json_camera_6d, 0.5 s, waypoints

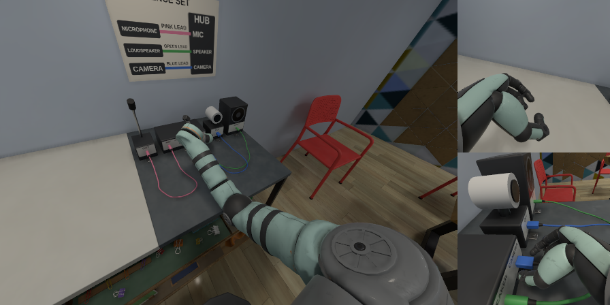R -127 -63 727, -45 3 89, 89 -2 45, 18, tips 12 18 104, 13 62 105, 5 36 59. L -539 175 197, 30 -2 95, 88 38 -27, 13, tips 14 -21 90, 14 -58 92, 5 -37 62. Base. Head -34 32. Camera 492, 11 -74 -66
{"right": {"position": [-0.127, -0.063, 0.727], "rotation": [-0.033, -0.999, 0.018, 0.892, -0.022, 0.451], "gripper": 0.018, "thumb": [0.012, 0.018, 0.104], "index": [0.013, 0.062, 0.105], "middle": [0.005, 0.036, 0.059]}, "left": {"position": [-0.539, 0.175, 0.197], "rotation": [0.359, -0.924, -0.131, 0.884, 0.382, -0.271], "gripper": 0.013, "thumb": [0.014, -0.021, 0.090], "index": [0.014, -0.058, 0.092], "middle": [0.005, -0.037, 0.062]}, "base": [0.000, 0.000, 0.000], "head": [-0.591, 0.558]}

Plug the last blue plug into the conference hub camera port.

{"right": {"position": [-0.084, -0.070, 0.667], "rotation": [-0.118, -0.992, -0.043, 0.825, -0.122, 0.552], "gripper": 0.018, "thumb": [0.012, 0.017, 0.104], "index": [0.012, 0.061, 0.105], "middle": [0.005, 0.036, 0.062]}, "left": {"position": [-0.539, 0.175, 0.197], "rotation": [0.359, -0.924, -0.131, 0.884, 0.382, -0.271], "gripper": 0.014, "thumb": [0.014, -0.021, 0.090], "index": [0.014, -0.058, 0.092], "middle": [0.005, -0.037, 0.062]}, "base": [0.000, 0.000, 0.000], "head": [-0.588, 0.558]}
